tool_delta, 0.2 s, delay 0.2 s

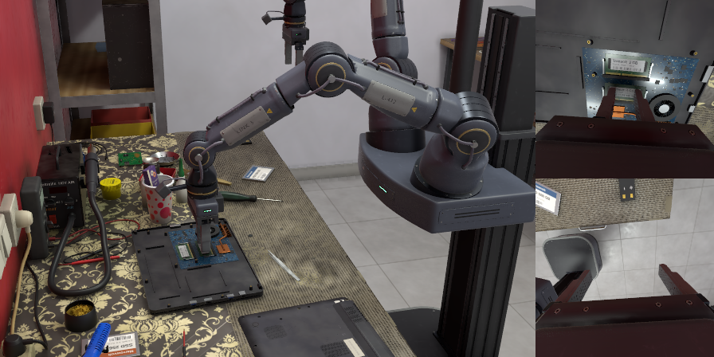R 84 491 1977, 0 100 0, -23 0 97, 110. L -138 718 1253, 0 100 0, -30 0 95, 29. Base. Camera 747, 0 41 91, 100 -1 0

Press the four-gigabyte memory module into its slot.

R500500500500500500500 L499501506500500500501 B500500500
